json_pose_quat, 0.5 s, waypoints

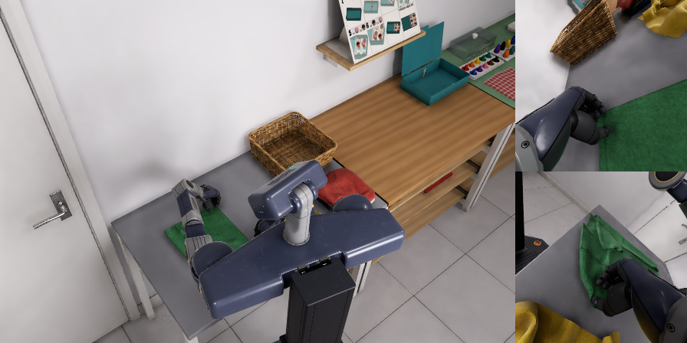R 394 -92 818, -1 3 -100, -20 98 4, 21, tips 15 29 124, 21 65 126, 4 66 125, -12 66 122, -28 68 109. L 652 55 817, 1 -3 -100, -47 88 -3, 22, tips 15 -28 124, 21 -65 125, 4 -65 125, -12 -66 121, -27 -68 109. Base. Camera -603 373 2389, 63 -26 -73, -39 -92 0
{"right": {"position": [0.394, -0.092, 0.818], "rotation": [0.003, 0.102, -0.995, -0.018], "gripper": 0.021, "thumb": [0.015, 0.029, 0.124], "index": [0.021, 0.065, 0.126], "middle": [0.004, 0.066, 0.125], "ring": [-0.012, 0.066, 0.122], "little": [-0.028, 0.068, 0.109]}, "left": {"position": [0.652, 0.055, 0.817], "rotation": [0.001, -0.240, 0.971, -0.016], "gripper": 0.022, "thumb": [0.015, -0.028, 0.124], "index": [0.021, -0.065, 0.125], "middle": [0.004, -0.065, 0.125], "ring": [-0.012, -0.066, 0.121], "little": [-0.027, -0.068, 0.109]}, "base": [0.000, 0.000, 0.000]}

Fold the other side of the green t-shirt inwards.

{"right": {"position": [0.394, -0.092, 0.814], "gripper": 0.022, "thumb": [0.016, 0.028, 0.125], "index": [0.021, 0.066, 0.125]}, "left": {"position": [0.651, 0.055, 0.812], "thumb": [0.014, -0.028, 0.124]}}
